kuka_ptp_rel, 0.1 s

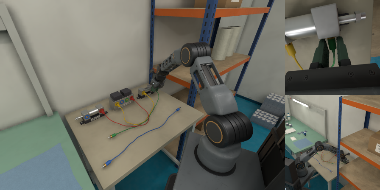R joints 46 45 83 14 33 -32, 497 -412 855, 33 -15 -93, -41 -91 0, 20. Torso joints 451. Base. Camera 162 456 1383, 38 -76 -53, -89 -45 -1

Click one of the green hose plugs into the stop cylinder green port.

PTP_REL {A1 0.01, A2 -0.04, A3 0.05, A4 0.02, A5 -0.02, A6 -0.03}
GRIP(30.2)
SET_base({forward -0.3, left 0.0, turn_left -0.03})
